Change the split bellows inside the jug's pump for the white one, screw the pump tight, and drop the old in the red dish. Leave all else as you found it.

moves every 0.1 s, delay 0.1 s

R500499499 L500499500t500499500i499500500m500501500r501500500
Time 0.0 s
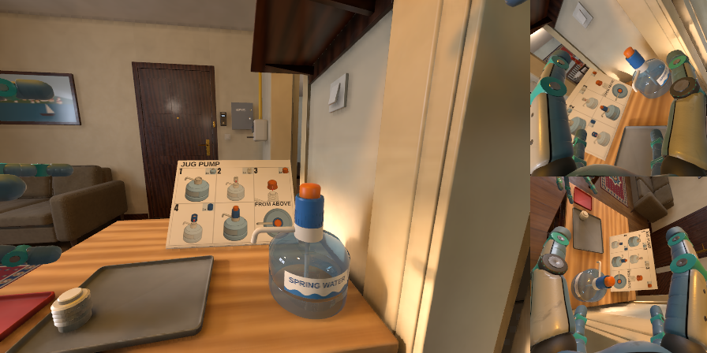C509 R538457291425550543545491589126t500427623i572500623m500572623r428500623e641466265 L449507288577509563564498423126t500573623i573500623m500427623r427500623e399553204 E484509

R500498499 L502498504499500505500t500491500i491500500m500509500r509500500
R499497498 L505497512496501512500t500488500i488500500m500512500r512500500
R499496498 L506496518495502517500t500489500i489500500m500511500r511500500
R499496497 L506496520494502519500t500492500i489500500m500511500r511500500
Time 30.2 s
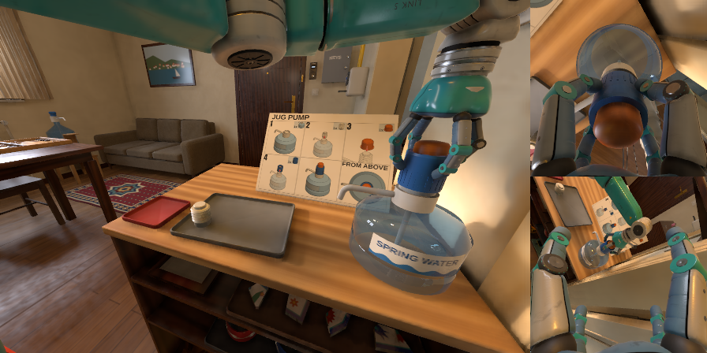C521 R565443235487550586597491521126t500427623i572500623m500572623r428500623e613449139 L565522320500600500600500500053t500533623i533500623m500467623r466500623e493476317 E535522

L500498499501444500500
L500498499501444500500
L500497499500444500500
L500497500500443500500
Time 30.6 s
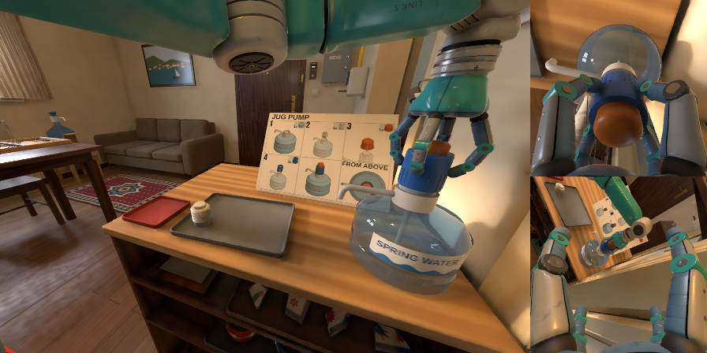C521 R565443235487550586597491521126t500427623i572500623m500572623r428500623e613449139 L565522320500600500568500574053t500533623i533500623m500467623r467500623e493478317 E535522

L500497500501443500500
L500496499501444500500
L500496500500444500500
L500496500500444500500e502504498
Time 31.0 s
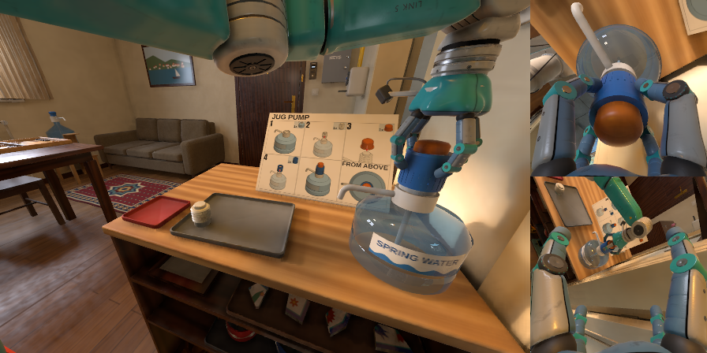C521 R565443235487550586597491521126t500427623i572500623m500572623r428500623e613449139 L565522320500600499491500600053t500533623i533500623m500467623r467500623e493478317 E535522

L500496499501443500500e501505498
L500495499501443500500
L500495500501444500500
L500495500500448500500
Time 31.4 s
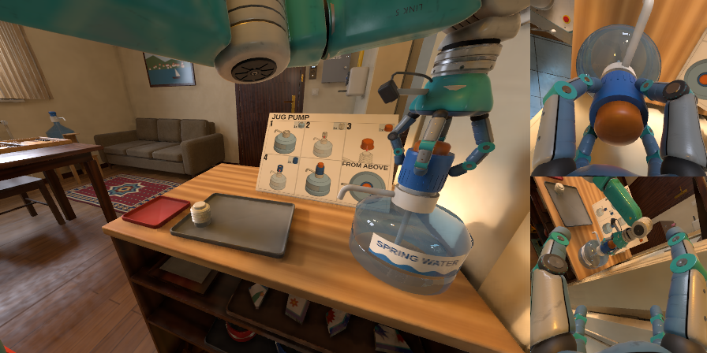C521 R565443235487550586597491521126t500427623i572500623m500572623r428500623e613449139 L565522320500600500420500560053t500533623i533500623m500467623r467500623e494480316 E535522

L500495499500467500500
L499498499500487500500
hold
hold
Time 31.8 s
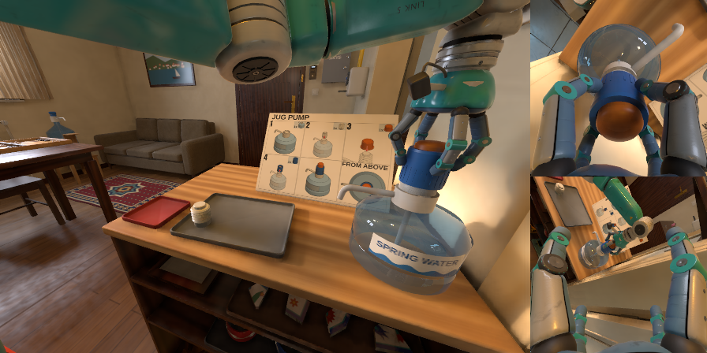C521 R565443235487550586597491521126t500427623i572500623m500572623r428500623e613449139 L565521320500600499406500534053t500533623i533500623m500467623r467500623e494480316 E535522

L500491500
L500484500
L500476499
L499471499
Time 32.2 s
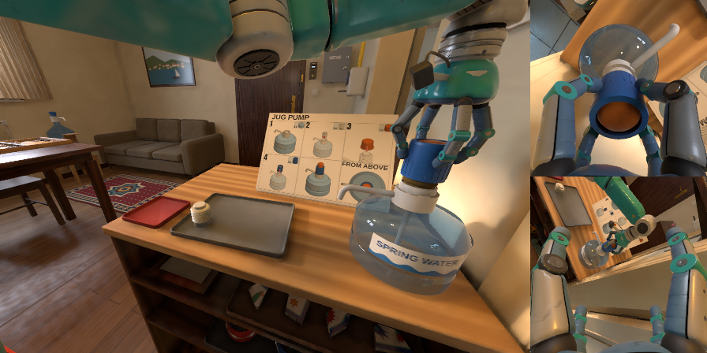C521 R565443235487550586597491521126t500427623i572500623m500572623r428500623e613449139 L565516320500600499406500534053t500533623i533500623m500467623r467500623e494477316 E535522

L499465500
L500464500
L500469500
L500476499
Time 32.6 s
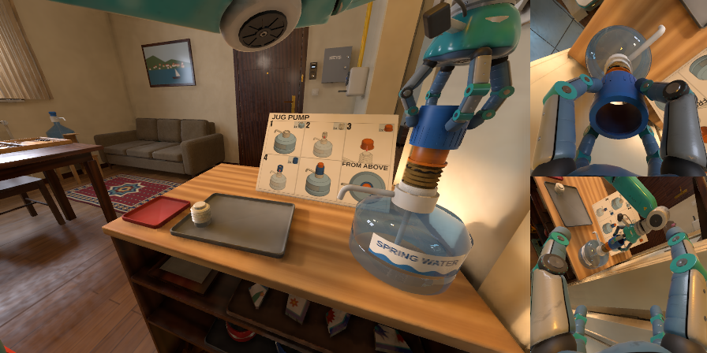C521 R565443235487550586597491521126t500427623i572500623m500572623r428500623e613449139 L565502320500600499406500534053t500533623i533500623m500467623r467500623e496469314 E535522

L499486499
hold
hold
hold
L486498503500509500500
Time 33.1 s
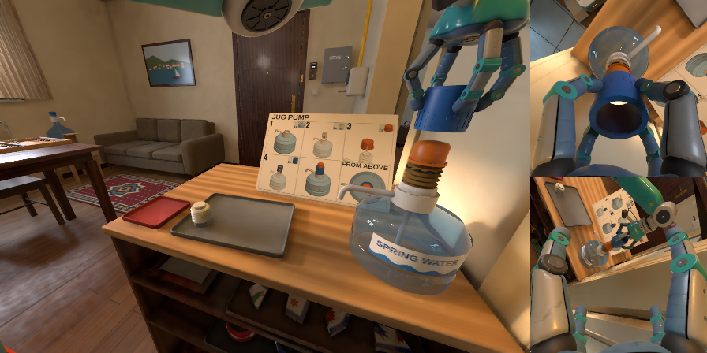C521 R565443235487550586597491521126t500427623i572500623m500572623r428500623e613449139 L565499320500600499406500534053t500533623i533500623m500467623r467500623e496467314 E535522

L471498507500519500500e470499529
Re500500500 L458499510500526500500e456493536
L451501510500531500500e448489535
L448504510499534500500e444487531
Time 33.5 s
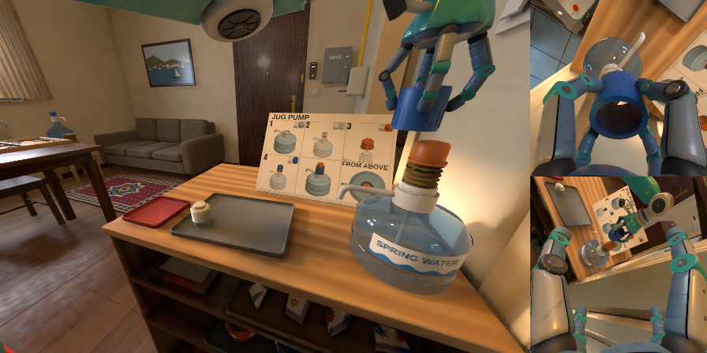C521 R565443235487550586597491521126t500427623i572500623m500572623r428500623e613449139 L555499322500600500417500556053t500533623i533500623m500467623r467500623e485466323 E535522

L447508511499534501500e445491525
L449514510499534501500e449502520
L452520509499534500500
L456525509500534500500
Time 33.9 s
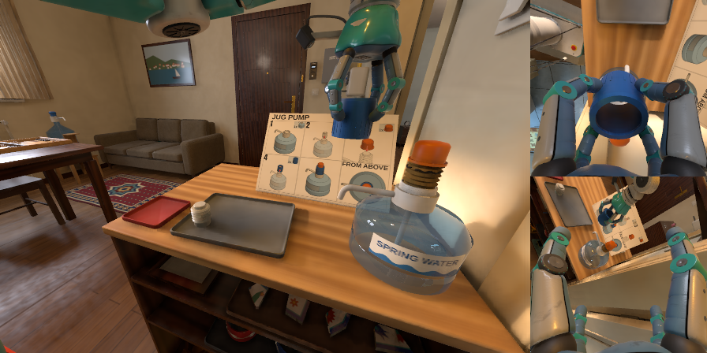C521 R565443235487550586597491521126t500427623i572500623m500572623r428500623e613449139 L532504327500600500454500589053t500533623i533500623m500467623r467500623e461463335 E535522

L459531509500534500500
L464537507500535501500
L469541506499535501500
L474544505499534500500
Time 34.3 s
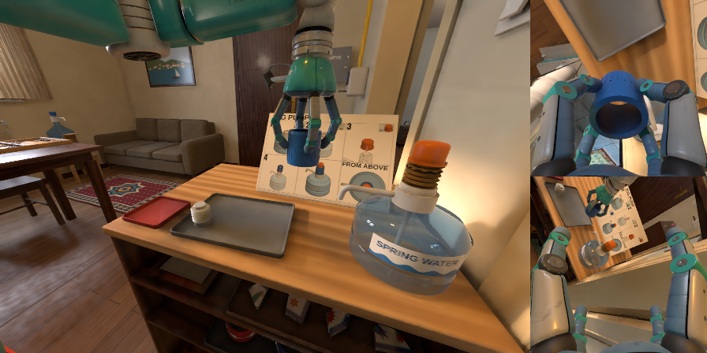C521 R565443235487550586597491521126t500427623i572500623m500572623r428500623e613449139 L513520331500600500510500599053t500533623i533500623m500467623r467500623e440473339 E535522

L477546504500534500500
L478547503500534500500e478526498
L478547504500533500500e479525497
L480547504500530499500
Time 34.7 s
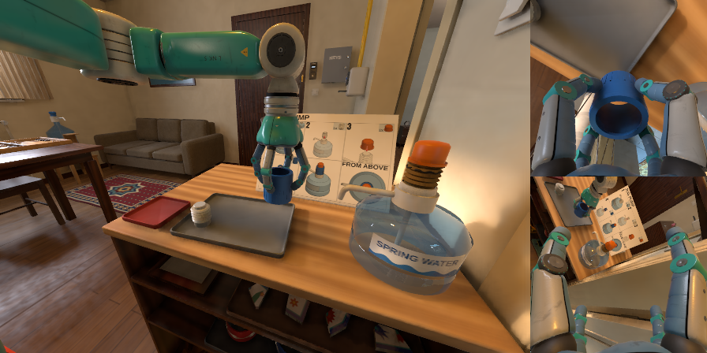C521 R565443235487550586597491521126t500427623i572500623m500572623r428500623e613449139 L505538333499600500552501586053t500533623i533500623m500467623r467500623e433481339 E535522

L483545503500524500500
L490536501500514500500
L497526499
L500516499
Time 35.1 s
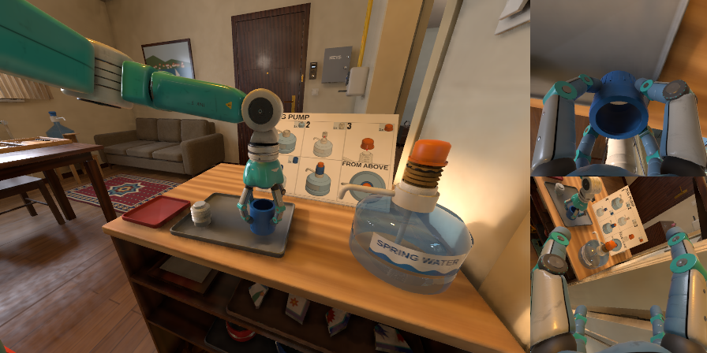C521 R565443235487550586597491521126t500427623i572500623m500572623r428500623e613449139 L498558334500600500578501563053t500533623i533500623m500467623r467500623e427491337 E535522

L500510500
L500504500
hold
hold
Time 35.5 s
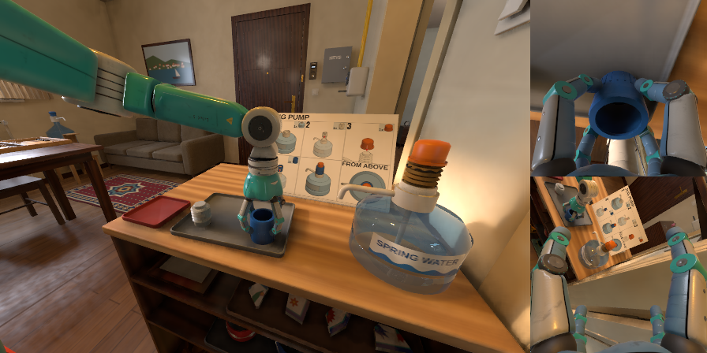C521 R565443235487550586597490521126t500427623i572500623m500572623r428500623e613449140 L498562335500600500578500563053t500533623i533500623m500467623r467500623e427493337 E535522

Lt500490497i485500496m500515496r515500496
L500500499t500497499i495500499m500505499r505500499
L500499500t500501500i501500500m500499500r499500500
L500499500t500502500i502500500m500498500r498500500
L500498500t500503500i503500500m500497500r497500500
L500496499t500504500i504500500m500496500r496500500
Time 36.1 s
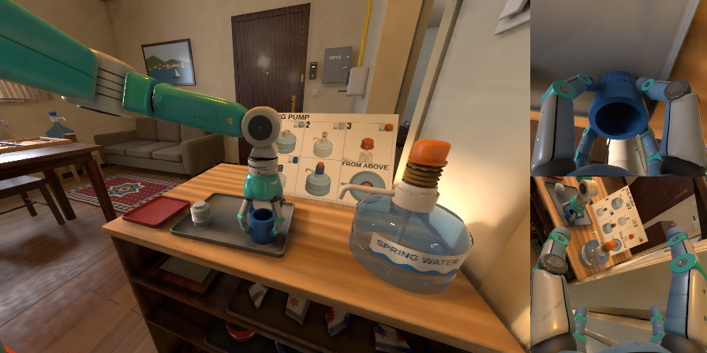C521 R565443235487550586597491521126t500427623i572500623m500572623r428500623e613449139 L498562334500600500578500563058t500535623i535500623m500464623r464500623e427493336 E535522

L500485500t500508500i508500500m500492500r492500500
L500472500500502499500
L503462497501513498500
L508456495503526496500
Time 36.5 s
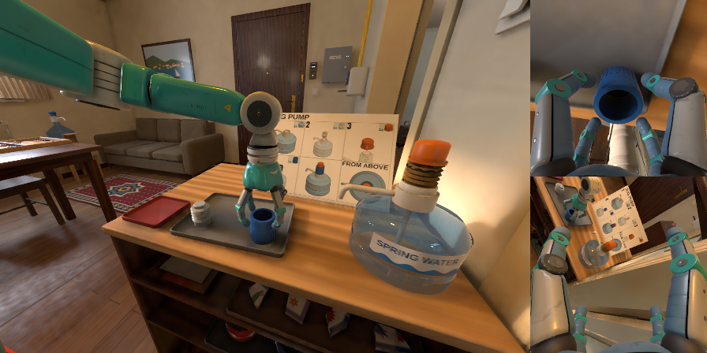C521 R565443235487550586597491521126t500427623i572500623m500572623r428500623e613449139 L499552334501600500582499557073t500543623i543500623m500457623r457500623e426488337 E535522

L514453492504536495500
L518453489505541495500
L520453487506542496500
L521453487507542496500
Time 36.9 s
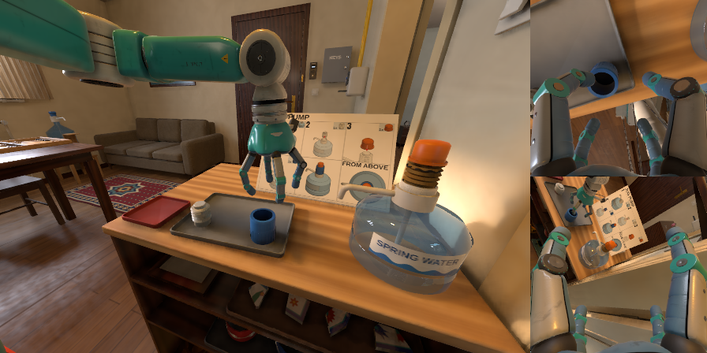C521 R565443235487550586597491521126t500427623i572500623m500572623r428500623e613449139 L506533330510599505599490502074t500544623i543500623m500456623r456500623e429478338 E535522

L525455487508543497500
L528458488509543497500
L534462490509542497500
L538467491510542498500
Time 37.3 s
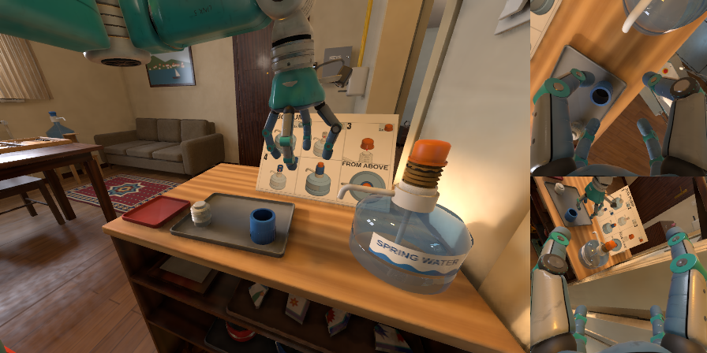C521 R565443235487550586597491521126t500427623i572500623m500572623r428500623e613449139 L516517325518598509585489448074t500544623i543500623m500456623r456500623e435472339 E535522

L543473492512541498500e535486497
L546477493513541498500
L548482494514541499500
L549487495515541499500
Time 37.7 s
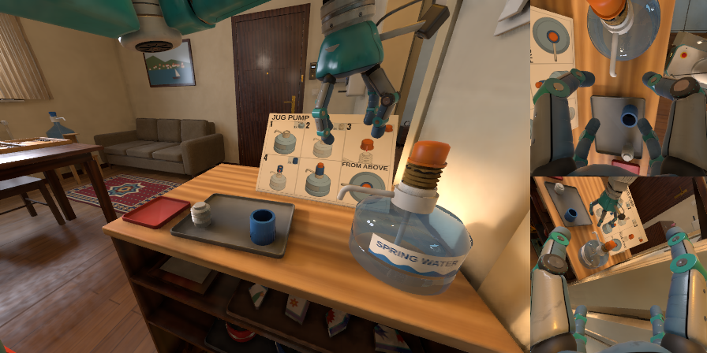C521 R565443235487550586597490521126t500427623i572500623m500572623r428500623e613449139 L538506322527595513532504405074t500544623i543500623m500456623r456500623e455466337 E535522

L549491496516540499500
L546494498516537500500
L536495498513529500500
L524496498509520500500
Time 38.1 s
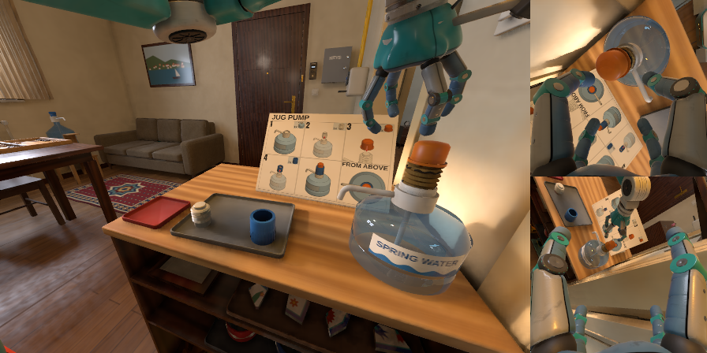C521 R565443235487550586597491521126t500427623i572500623m500572623r428500623e613449139 L557504321535592517481525405074t500544623i543500623m500456623r456500623e469465332 E535522

L512497499505510499500
hold
hold
L499499500500500500500
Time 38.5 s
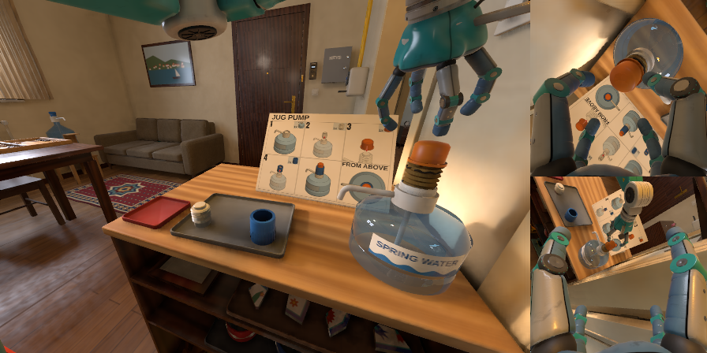C521 R565443235487550586597491521126t500427623i572500623m500572623r428500623e613449139 L560503321537591518473529408074t500544623i543500623m500456623r456500623e471464331 E535522

hold
hold
L507508497t500496500i496500500m500504500r504500500
L513518494t500497500i495500500m500505500r505500500
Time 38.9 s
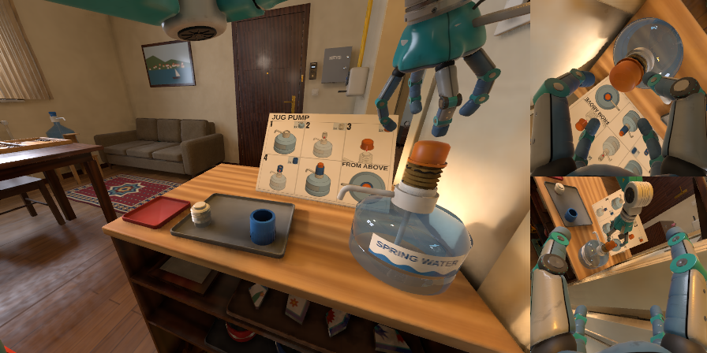C521 R565443235487550586597491521126t500427623i572500623m500572623r428500623e613449139 L562505321537591518473529408073t500543623i543500623m500457623r457500623e473465331 E535522

L511524495t500492499i488500499m500512499r512500499
L504526498t500499500i498500500m500502500r502500500
L500528499t500493500i491500499m500509499r509500499
L499528498t500501501i503500501m500497501r497500501
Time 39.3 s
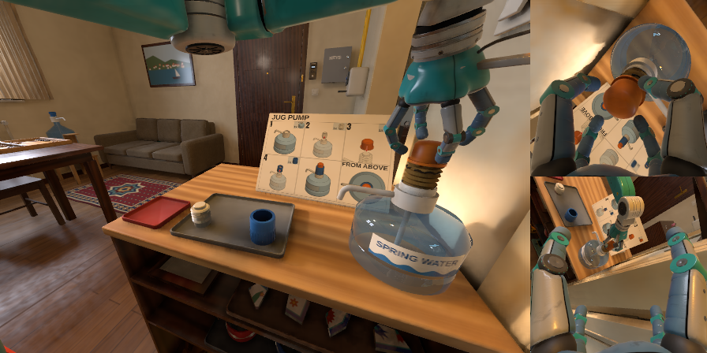C521 R565443235487550586597491521126t500427623i572500623m500572623r428500623e613449139 L564517320537591518473529408060t500538623i536500623m500464623r464500622e475471330 E535522

L500524498
L500520499
L499511500
hold
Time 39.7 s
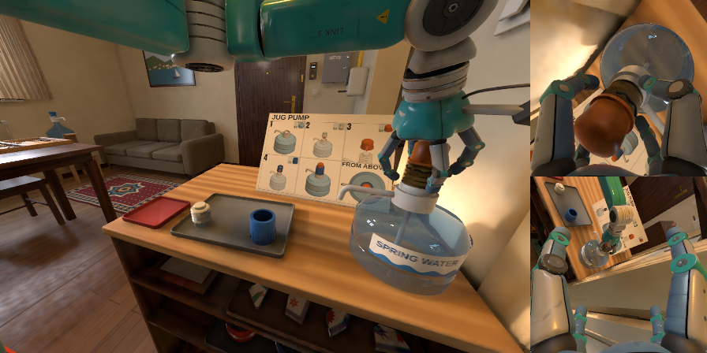C521 R565443235487550586597491521126t500427623i572500623m500572623r428500623e613449139 L565526320537591518473529408063t500539623i538500623m500462623r462500623e475476330 E535522

hold
Lt500496500i495500500m500505500r504500500
Lt500495500r505500500
Lt500495500i495500500m500505500r505500500
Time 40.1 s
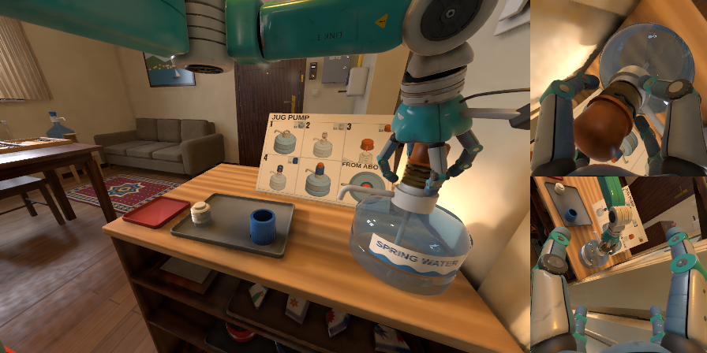C521 R565443235487550586597491521126t500427623i572500623m500572623r428500623e613449139 L565526320537591518473529408058t500536623i535500623m500464623r464500623e475476330 E535522

Lt500495500i494500500m500506500r505500500
Lt500495500i494500500m500506500r505500500
Lt500495500i494500500m500506500r505500500
Lt500495500i494500500m500506500r505500500
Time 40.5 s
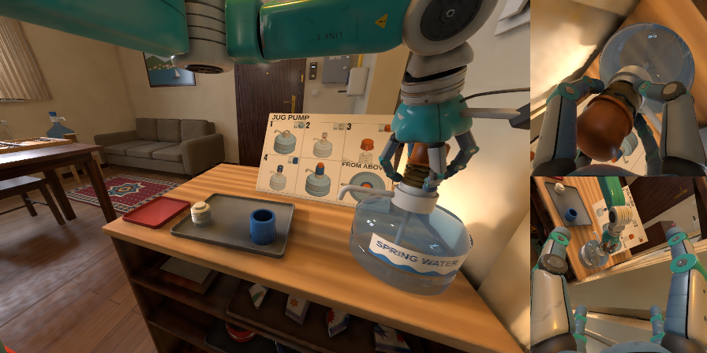C521 R565443235487550586597491521126t500427623i572500623m500572623r428500623e613449139 L565526320537591518473529408047t500530623i530500624m500470624r469500623e475476330 E535522

Lt500498499i497500499m500503499r503500499
Lt500495498i492500497m500508497r508500497
Lt500491497i487500495m500513495r513500496
Lt500490497i486500495m500514495r514500495
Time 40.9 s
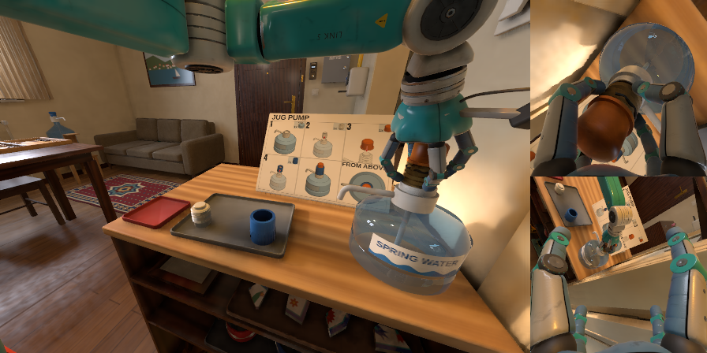C521 R565443235487550586597491521126t500427623i572500623m500572623r428500623e613449139 L564526320537591518473529408044t500529623i528500623m500472623r470500623e475476330 E535522

hold
L500497500
L500495500
L500492499
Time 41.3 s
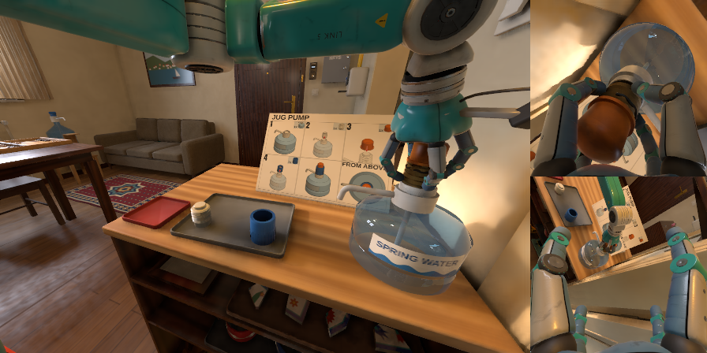C521 R565443235487550586597491521126t500427623i572500623m500572623r428500623e613449139 L565525320537591518473529408043t500529623i528500623m500472623r471500623e475476330 E535522

L500490499
L500488500
L499483500
L499480500
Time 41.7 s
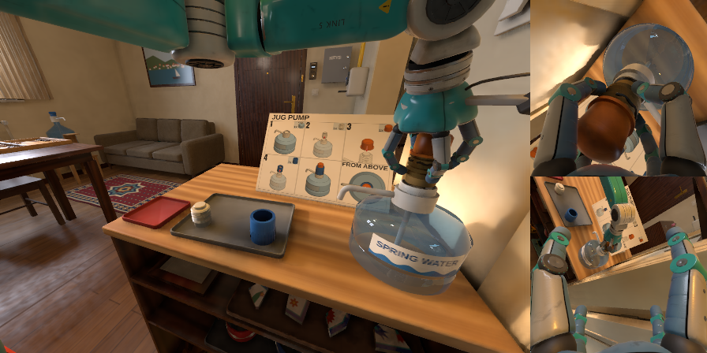C521 R565443235487550586597491521126t500427623i572500623m500572623r428500623e613449139 L565521320537591518473529408043t500529623i528500623m500472623r471500623e475473330 E535522

L499486499
L500493500
hold
hold
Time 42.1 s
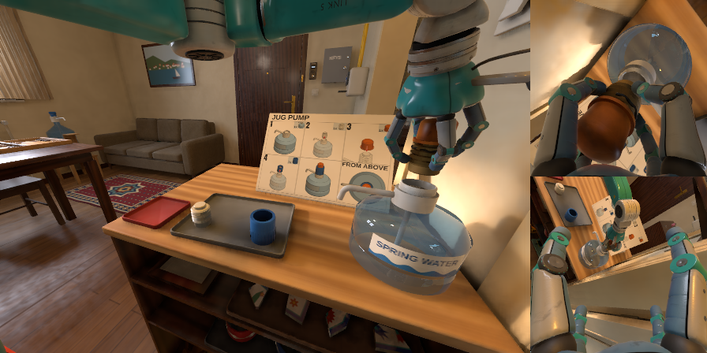C521 R565443235487550586597491521126t500427623i572500623m500572623r428500623e613449139 L565517320537591518473529408043t500529623i528500623m500472623r471500623e475472330 E535522

L488499505499498500500
L476499512499494501500
L464498520499491501500
L458498524499490501500
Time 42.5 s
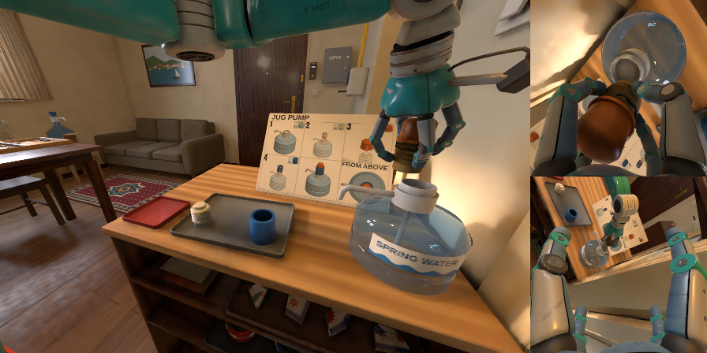C521 R565443235487550586597491521126t500427623i572500623m500572623r428500623e613449139 L558517323535592519478528407043t500529623i528500623m500472623r471500623e471472332 E535522

L455498525499489501500
L455499525499488502500
L455501525499488502500
L456503525499489501500
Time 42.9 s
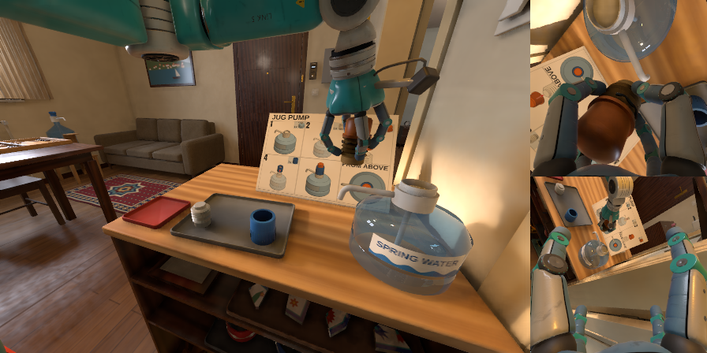C521 R565443235487550586597491521126t500427623i572500623m500572623r428500623e613449139 L536518336529593524495526404043t500529623i528500623m500472623r471500623e450471338 E535522

L455506525499489501500
L456508525499489501500
L457513524499489501500
L459517523500488501500
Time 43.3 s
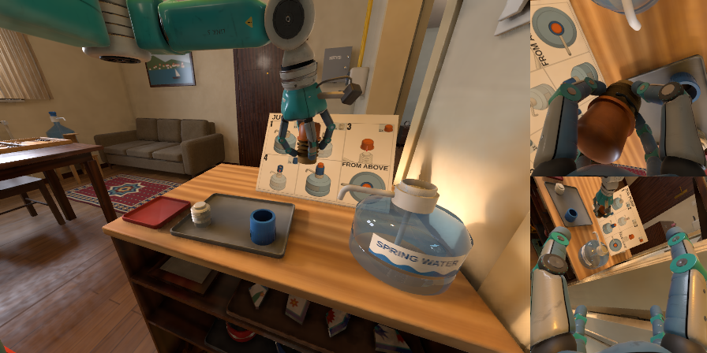C521 R565443235487550586597491521126t500427623i572500623m500572623r428500623e613449139 L520521346525593526509525404043t500529623i528500623m500472623r471500623e436471339 E535522

L460522522500488501500
L463527521500489501500
L466532519500489500500
L469535517501489500500
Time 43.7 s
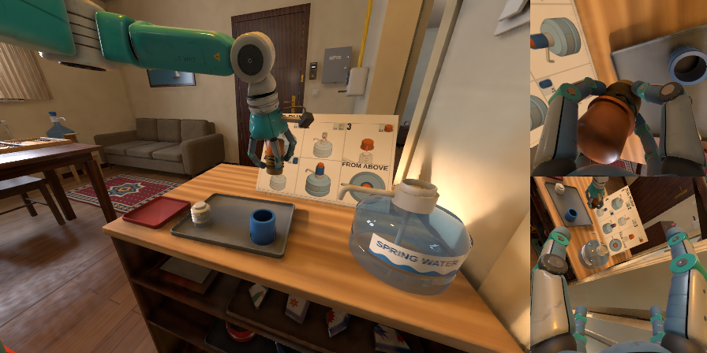C521 R565443235487550586597491521126t500427623i572500623m500572623r428500623e613449139 L501535356519593530527525407043t500529623i528500623m500472623r471500623e419475337 E535522

L470536516501488500500
L471537516501489500500
L474539514501491500500
L479539511501493500500
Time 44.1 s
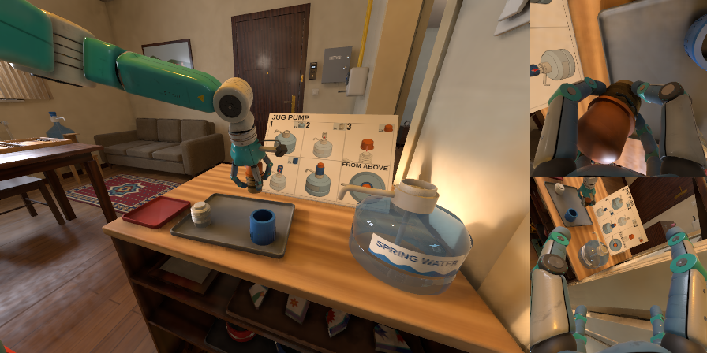C521 R565443235487550586597491521126t500427623i572500623m500572623r428500623e613449139 L490549362514593534540526412043t500529623i528500623m500472623r471500623e414480335 E535522

L488532505500496500500
L496523501
L499515499
L500509499
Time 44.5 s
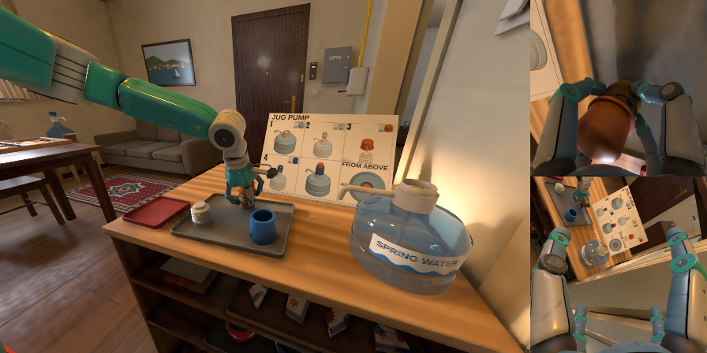C521 R565443235487550586597491521126t500427623i572500623m500572623r428500623e613449139 L486563365512593534545526414043t500529623i528500623m500472623r471500623e413488334 E535522

L500504500
hold
hold
hold
Lt500495498i493500498m500507498r507500498
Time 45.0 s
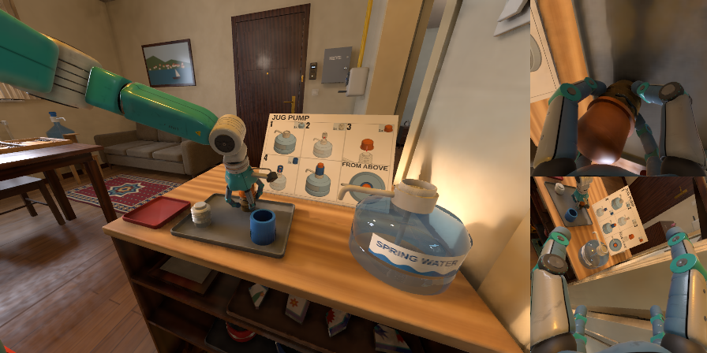C521 R565443235487550586597491521126t500427623i572500623m500572623r428500623e613449140 L486564365512593535545526414045t500529623i528500623m500471623r470500623e413488334 E535522

L500500499t500501500i499500500m500501500r501500500
L500499499t500502500i501500500m500499500r499500500
Lt500503500i503500500m500497500r497500500
L500498500t500504500i504500500m500496500r496500500
L500495500t500507500i509500500m500492500r492500500
L500484499t500510500i512500500m500489500r490500500
L499472499
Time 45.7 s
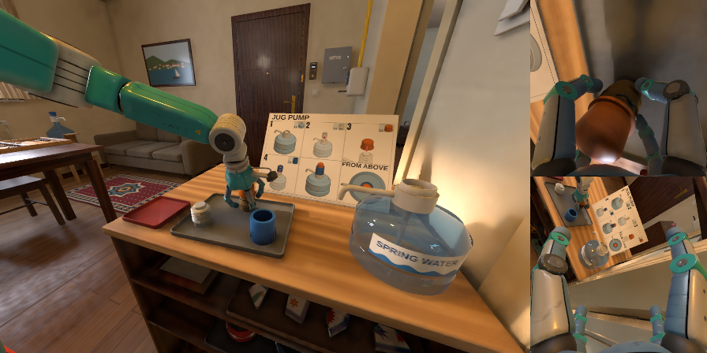C521 R565443235487550586597491521126t500427623i572500623m500572623r428500623e613449139 L486562365512593534545526414060t500537623i537500623m500464623r463500623e412487334 E535522

L499465499t500505500i506500500m500494500e494480500
L499463498e495478500
L497462497501502500500t500501500
L493463495501505499500m500499500r499500500
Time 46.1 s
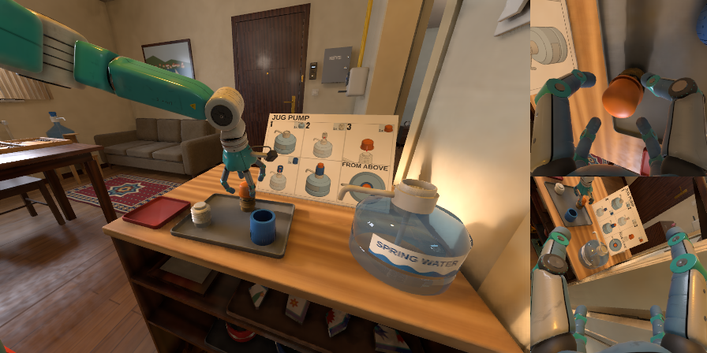C521 R565443235487550586597491521126t500427623i572500623m500572623r428500623e613449139 L486549364513593535544526414070t500542623i542500623m500458623r458500623e410480334 E535522

L478471488501509498500
L463482479502512498500
L455494475503514498500
L455504474503515497500
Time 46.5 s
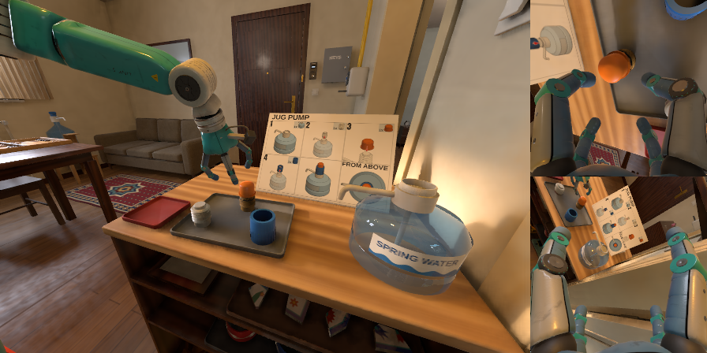C521 R565443235487550586597491521126t500427623i572500623m500572623r428500623e613449139 L472539356521591535530528409071t500542623i542500623m500458623r458500623e393468324 E535522

L457512476504514497500
L460516477504513498500
L468515482503511499500
L478511487502508499500
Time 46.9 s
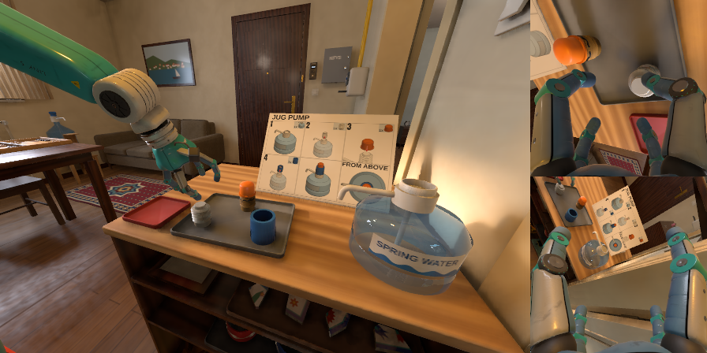C521 R565443235487550586597491521126t500427623i572500623m500572623r428500623e613449139 L457545348530588536514533407071t500542623i542500623m500458623r458500623e382462313 E535522

L489506494501504499500
hold
hold
L500498500
L501500500t500496500i496500500m500504500r504500500
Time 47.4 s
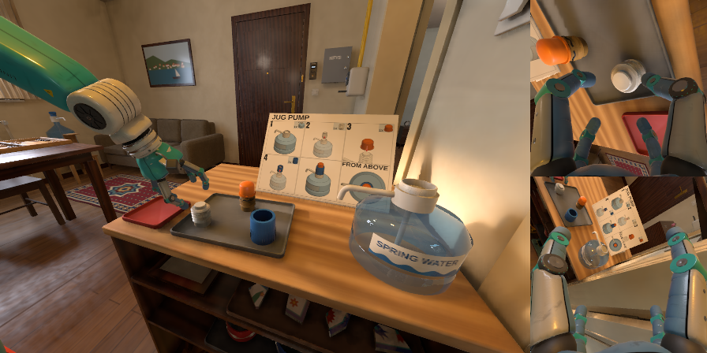C521 R565443235487550586597491521126t500427623i572500623m500572623r428500623e613449139 L453547345533588535510534406071t500542623i542500623m500458623r458500623e379459309 E535522

L508507502t500497500
L514517503t500493499i490500499m500510499r510500499
L512524503t500499500i498500500m500502500r501500500
L505526501t500495499i494500499m500506499r506500499
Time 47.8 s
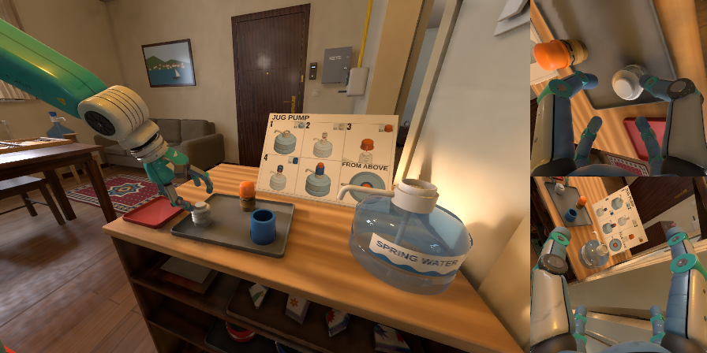C521 R565443235487550586597491521126t500427623i572500623m500572623r428500623e613449139 L457553346533588535510534406060t500537623i537500623m500464623r464500623e382466314 E535522

L501524500500500500500t500501501i502500501m500498501r498500501
L500520499
L500512499
Li501500500
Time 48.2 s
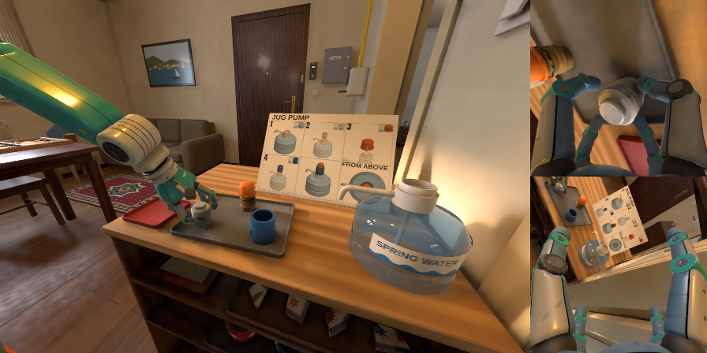C521 R565443235487550586597491521126t500427623i572500623m500572623r428500623e613449139 L458562347533588535510534406060t500537623i536500623m500464623r463500623e383472317 E535522

hold
hold
Lt500494500i495500500m500506500r505500500
hold
Lt500494500i495500500m500506500r506500500
